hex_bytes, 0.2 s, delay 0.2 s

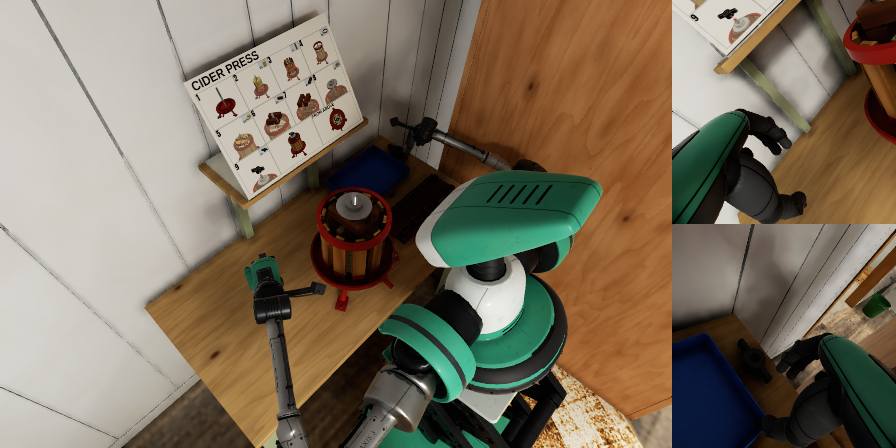R 250 1047 1130, -18 98 7, 29 -2 96, 50, tips 15 15 125, 24 79 125, 6 80 126, -10 41 66, -22 39 60. L -169 907 511, -9 96 28, 30 29 -91, 51, tips 15 -14 124, 23 -80 126, 7 -80 125, -10 -40 66, -22 -39 60. Base. Camera 1168, -1 80 60, 100 1 0

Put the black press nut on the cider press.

88E9038E27AE8479C47A180080080080080080080080080080080080080080080080080080080080080077A800800800800800800800800800800800800800800800800800800
